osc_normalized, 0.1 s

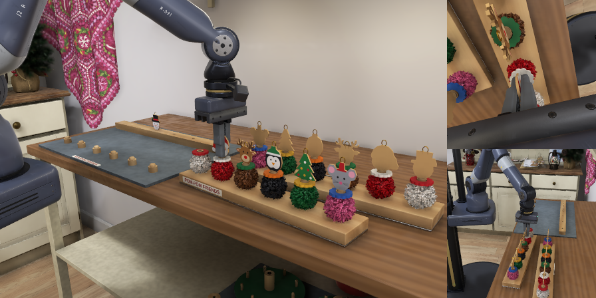R 336 -398 93, 0 0 -100, -94 34 1, 2. Base. Camera -411 -767 348, 86 42 -29, 43 -90 -3

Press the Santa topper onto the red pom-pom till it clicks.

[0.001, 0.000, 0.012, 0.000, 0.000, 0.000, 1.00, 0.000, 0.000, 0.000]
